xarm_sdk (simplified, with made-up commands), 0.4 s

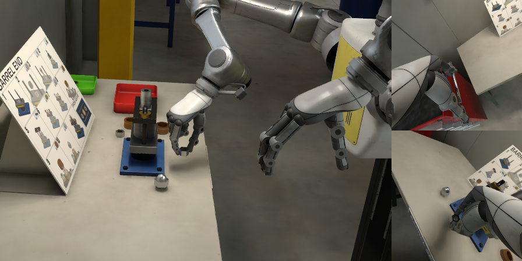R 524 9 56, 0 0 -100, 90 43 0, 6, tips 16 36 133, 17 68 134, 7 48 68, -11 46 60. L 417 531 319, 0 0 -100, -100 0 0, 104, tips 9 10 133, 25 -112 135, 7 -113 135, -11 -113 131. Base. Camera 725 1292 750, -16 -88 -44, -99 13 8
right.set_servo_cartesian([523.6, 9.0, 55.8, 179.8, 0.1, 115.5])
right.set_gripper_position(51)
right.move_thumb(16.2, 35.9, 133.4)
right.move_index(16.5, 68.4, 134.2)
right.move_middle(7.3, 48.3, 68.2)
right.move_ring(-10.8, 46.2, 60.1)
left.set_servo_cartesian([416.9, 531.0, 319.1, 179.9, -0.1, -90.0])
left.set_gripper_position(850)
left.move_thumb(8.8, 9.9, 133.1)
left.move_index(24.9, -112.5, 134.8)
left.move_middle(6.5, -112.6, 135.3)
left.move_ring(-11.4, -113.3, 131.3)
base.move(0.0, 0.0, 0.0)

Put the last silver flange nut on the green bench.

right.set_servo_cartesian([521.2, 8.8, 23.7, 179.9, 0.0, 110.5])
right.set_gripper_position(0)
right.move_thumb(16.2, 52.9, 127.4)
right.move_index(18.9, 53.3, 129.2)
right.move_middle(7.3, 48.3, 68.1)
right.move_ring(-10.7, 46.2, 60.1)
left.set_servo_cartesian([417.1, 530.8, 319.2, 179.9, -0.1, -90.0])
